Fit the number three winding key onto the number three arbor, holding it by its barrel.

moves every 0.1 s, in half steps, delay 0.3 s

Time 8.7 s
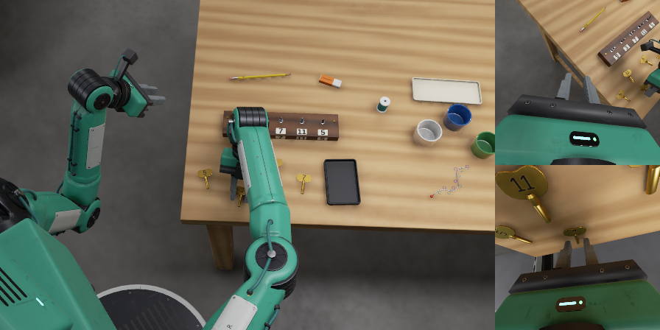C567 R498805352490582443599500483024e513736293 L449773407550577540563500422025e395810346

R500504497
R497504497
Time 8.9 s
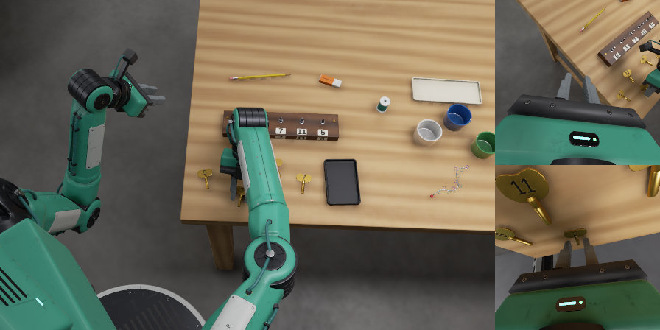C567 R499806352490582443599500483024e513737293 L449773407550577540563500422025e395810346

R500498497
R499498496
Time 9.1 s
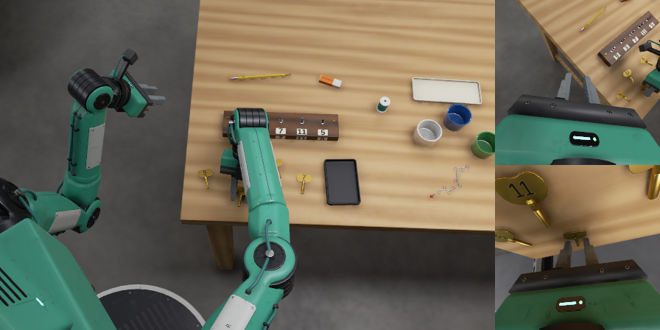C567 R499806352490582443599500483024e513737293 L449773407550577540563500422025e395810346

hold
hold
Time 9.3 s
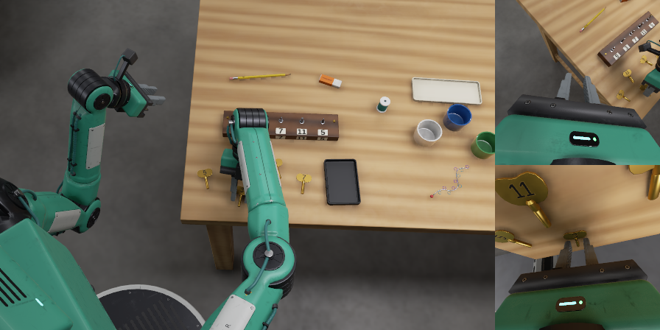C567 R499806352490582443599500483024e513737293 L449773406550576540563500422025e395810345

hold
hold
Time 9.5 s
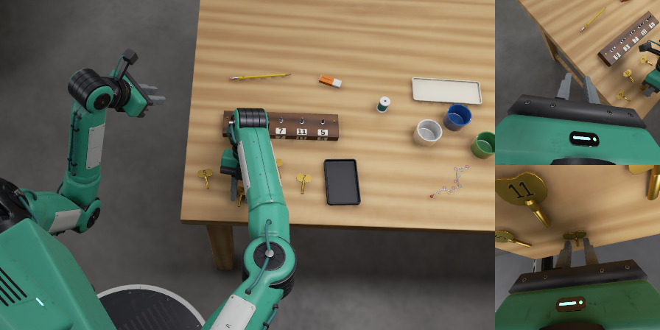C567 R499806352490582443599500483024e513737293 L449773407550577540563500422025e395810346

R500498497500500500476
hold
hold
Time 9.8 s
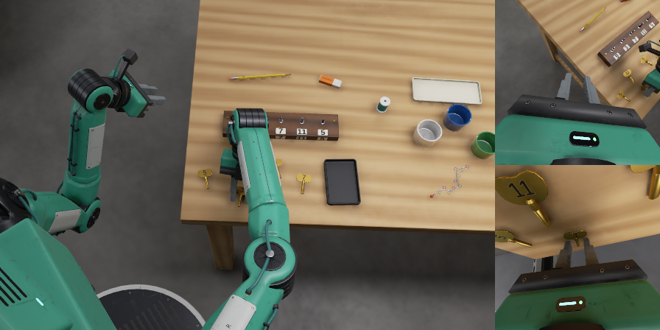C567 R498806352490582443599500483024e513737293 L449773407550577540563500422025e395810346

hold
hold
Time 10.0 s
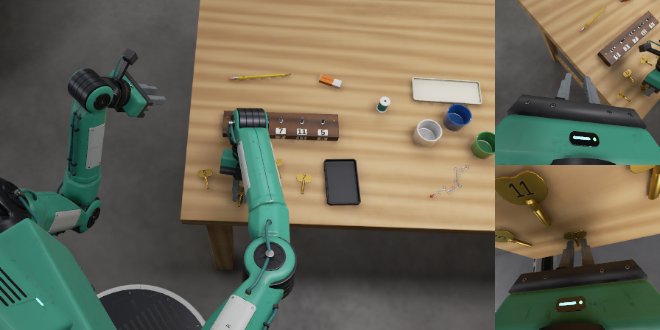C567 R499806352490582443599500483005e513737293 L449773407550577540563500422025e395810346

hold
R499490498504498499500
R500482503507498499500
R505474512513494499500
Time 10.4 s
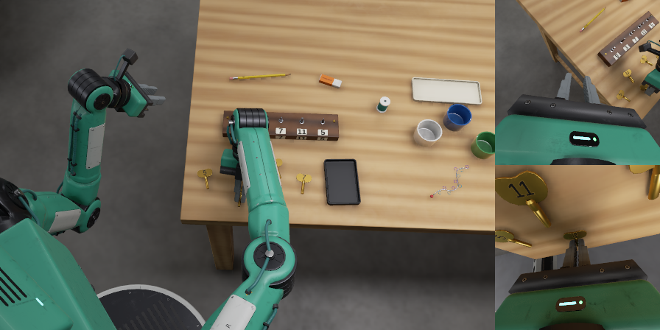C567 R499806352490582443599500483005e513737293 L449773407550577540563500422025e395810346

R511470522517490501500
R515476535523488502500
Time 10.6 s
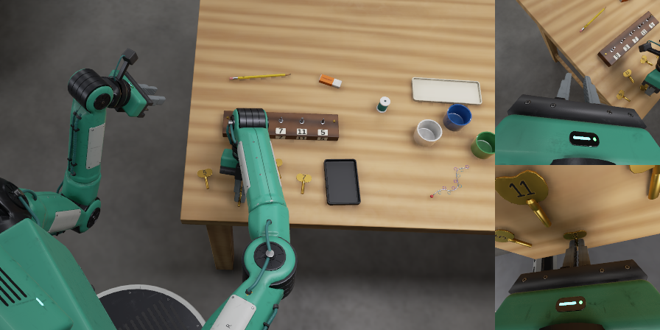C567 R498805352491583444599500484005e515736293 L449773407550577540563500422025e395810346

R518486545528486502500
R522492553533484501500
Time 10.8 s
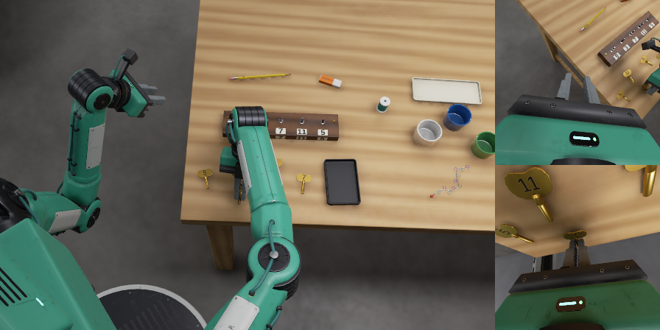C567 R499803354493585448599501487005e516733292 L449773407550577540563500422025e395810346

R523496557533484501500
R521498558533484501500
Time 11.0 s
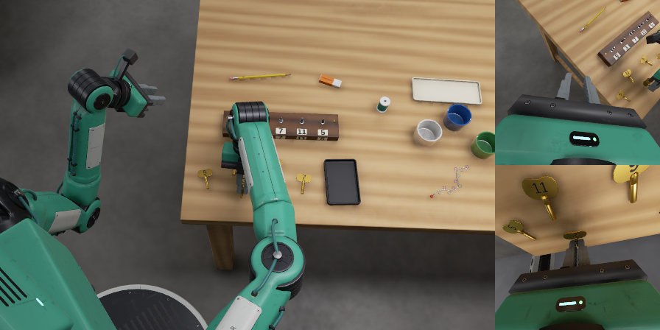C567 R501800360495591458600503493005e517731292 L449773407550577540563500422025e395810346

R521498558533484501500
R521498558534484500500
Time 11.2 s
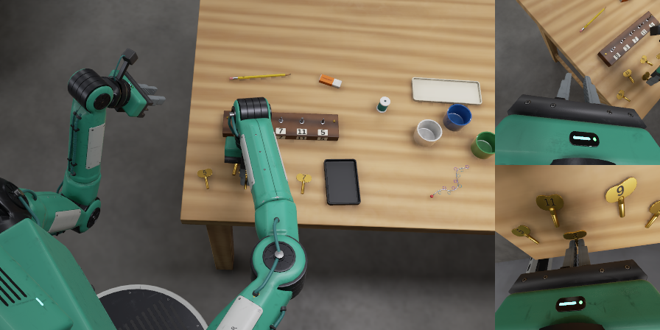C567 R504800366496595469600504499005e517730292 L449773407550577540563500422025e395810346

R520496557531484499500
R520496554531484499500
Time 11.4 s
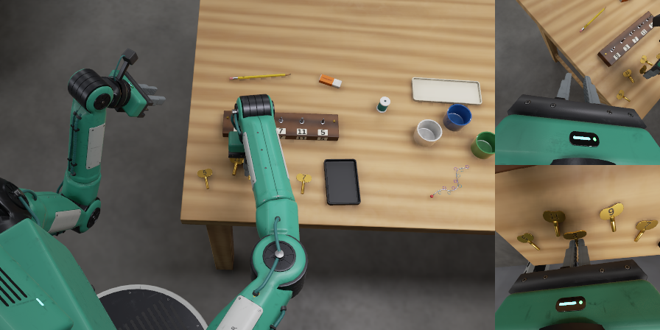C567 R506800373498598480600504506005e517729292 L449773407550577540563500422025e395810346

R518496548528486499500
R513498536521490500500
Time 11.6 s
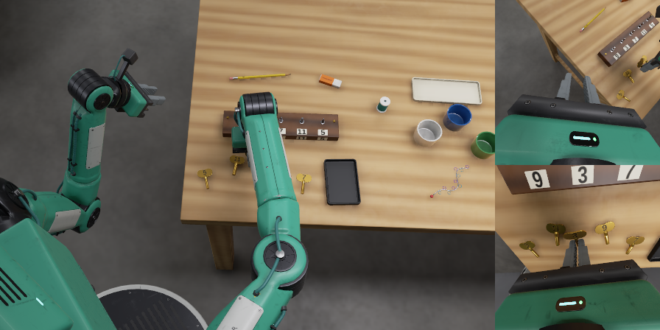C567 R509800379499600491599503512005e517729292 L449773407550577540563500422025e395810346

R508498522514492501500
R504496510
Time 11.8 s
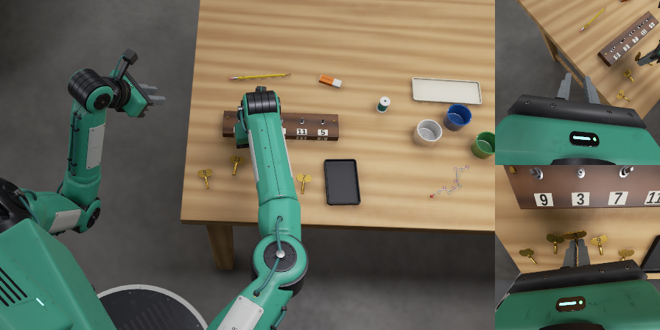C567 R510800384499600499599501516005e518729292 L449773407550577540563500422025e395810346

hold
hold
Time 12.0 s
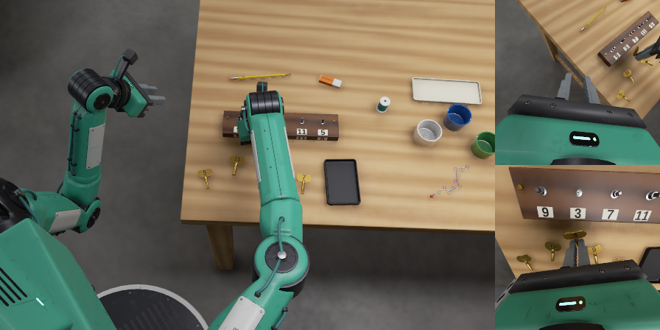C567 R511800388499600506598500520005e517730292 L449773407550577540563500422025e395810346

R499498496
hold
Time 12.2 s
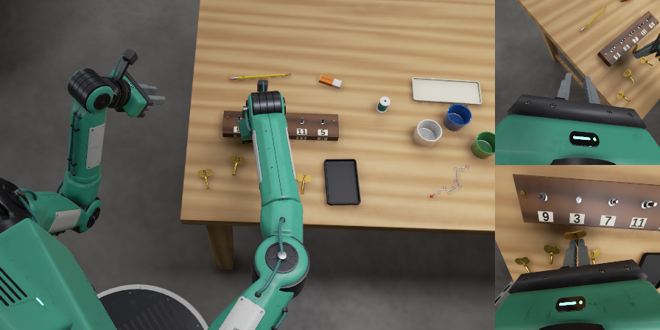C567 R512800389498600507598500521005e517730292 L449773407550577540563500422025e395810346

hold
R499496498506502500500
R500490500510506499500
R501484504519510497500
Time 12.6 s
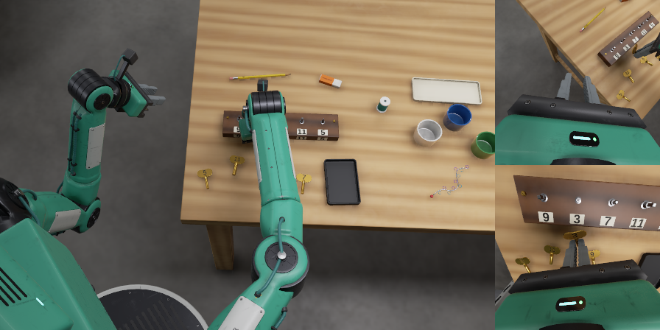C567 R512800389498600507598500521005e517730292 L449773407550577540563500422025e395810346

R499478508526514499500
R499474508531518499500
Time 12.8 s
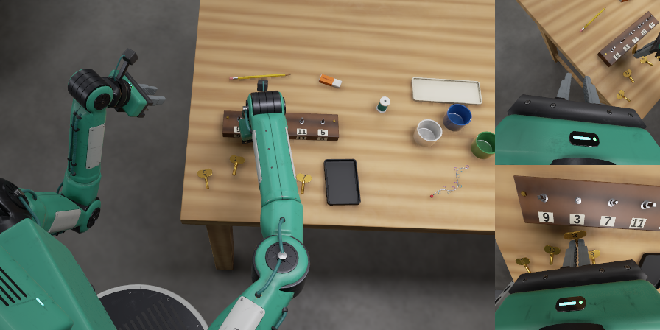C567 R512800389499600510598499520005e520729291 L449773407550577540563500422025e395810346

R499472511533518498500
R499474514533518498500
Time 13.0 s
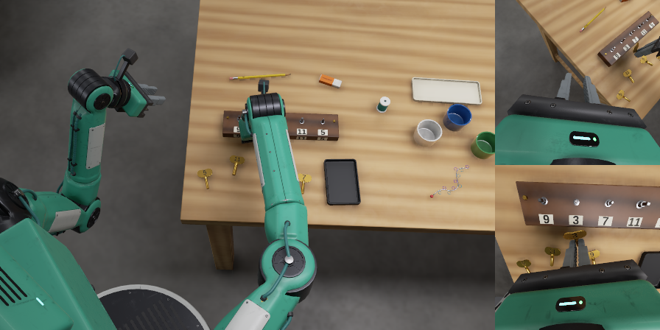C567 R512798390500599517599497516005e524728287 L449773407550577540563500422025e395810345

R497476518533518498500
R497480524533518498500
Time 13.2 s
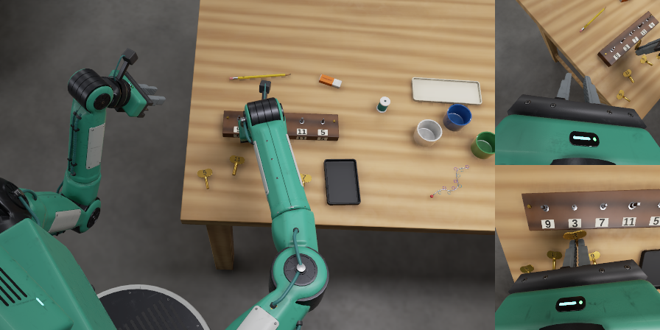C567 R512795391502596528600495508005e529727284 L449773407550577540563500422025e395810345

R498482528533520498500
R496484530533520498500
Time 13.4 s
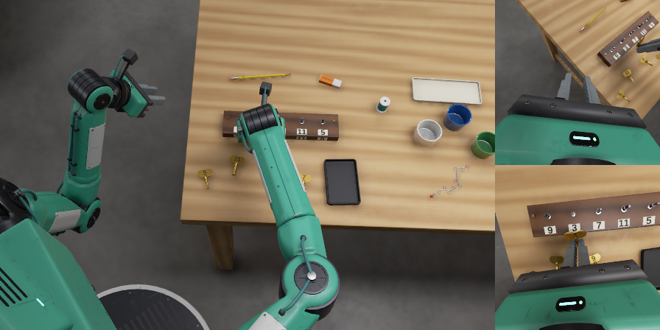C567 R512792394506591542600494499005e531726281 L449773407550577540563500422025e395810345

R496486530533518498500
R496490530533518498500
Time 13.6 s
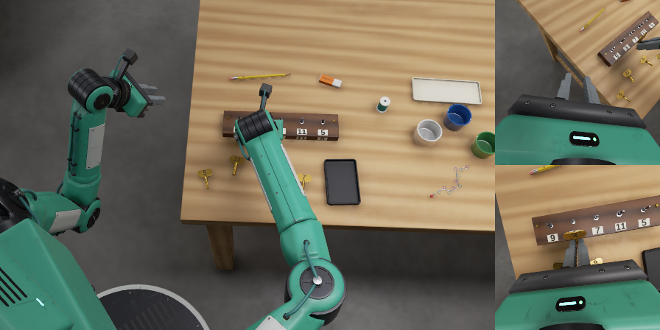C567 R511791396509586549600493493005e532726280 L449773407550577540563500422025e395810345

R497496527533518498500
R497500521533518498500
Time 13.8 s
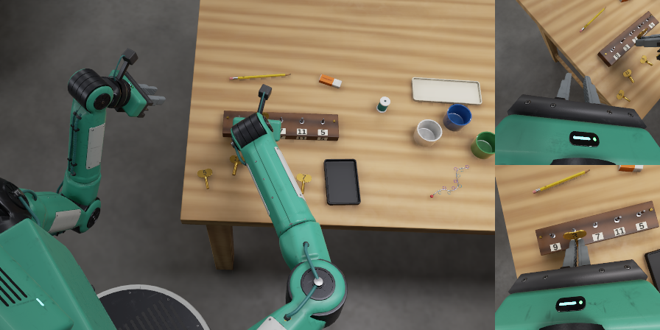C567 R511789400514580558599494485005e532727280 L449773407550577540563500422025e395810345

R496504517530516498500
R496506511521512497500
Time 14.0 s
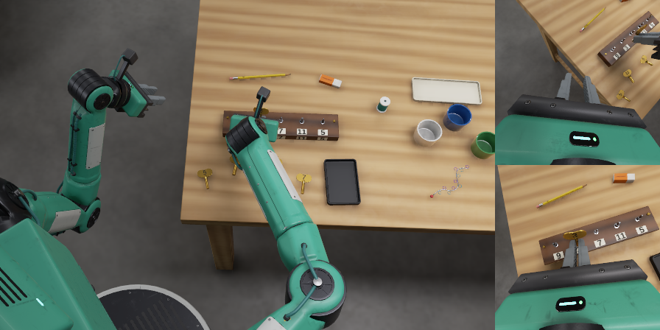C567 R511789404519571568597496476005e532730280 L449773407550577540563500422025e395810346

R498506507514506498500
R500504503507504499500
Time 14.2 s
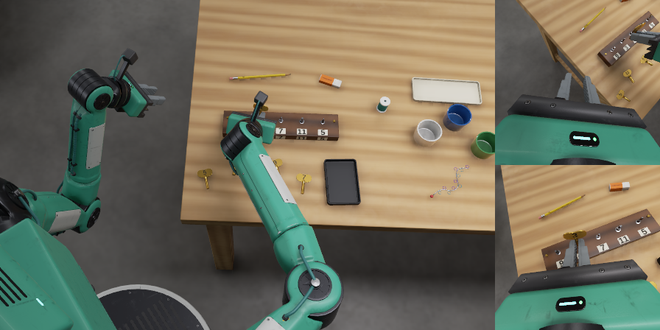C567 R511789405523564573596498471005e531735280 L449773407550577540563500422025e395810346

R500502497
R499500496
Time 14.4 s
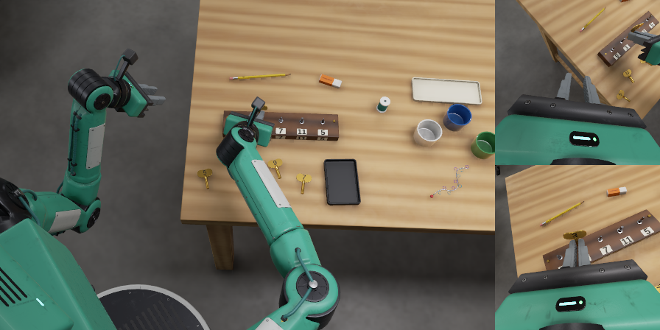C567 R510790407526558577595500468005e530738280 L449773407550577540563500422025e395810346

hold
hold
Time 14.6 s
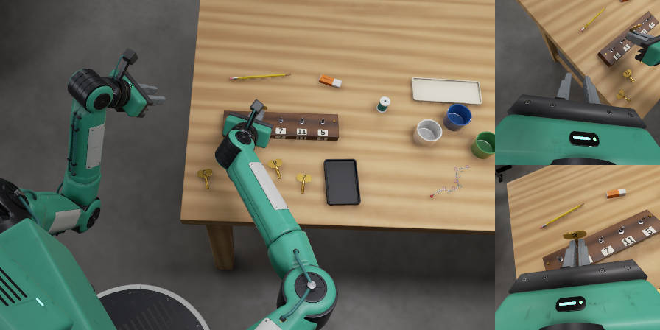C567 R510791407527558577594500467005e530739280 L449773407550577540563500422025e395810346

hold
hold
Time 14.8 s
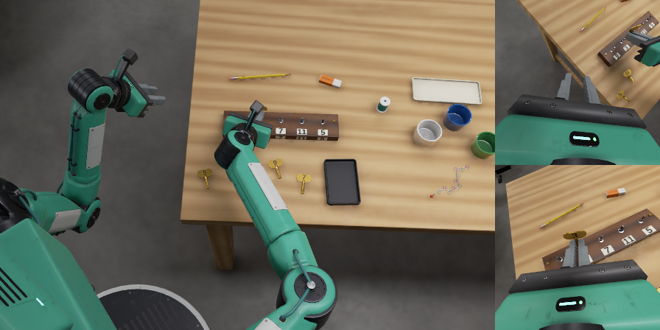C567 R510791407527558577594500467005e530739280 L449773407550577540563500422025e395810346

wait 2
R500498497
R502500499
R503502497
R502504496
R502502496
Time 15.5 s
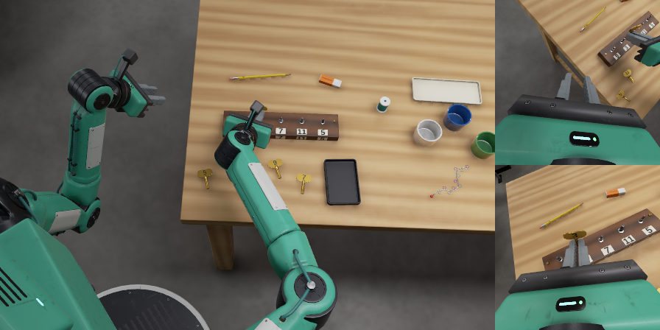C567 R511791407527558577594500467005e530739280 L449773407550577540563500422025e395810346

R502502496
R500502497
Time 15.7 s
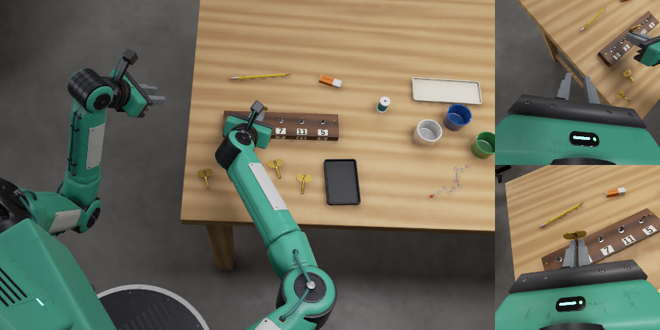C567 R511792407527558577594500467005e530739280 L449773407550577540563500422025e395810346

R500502497
R500500497
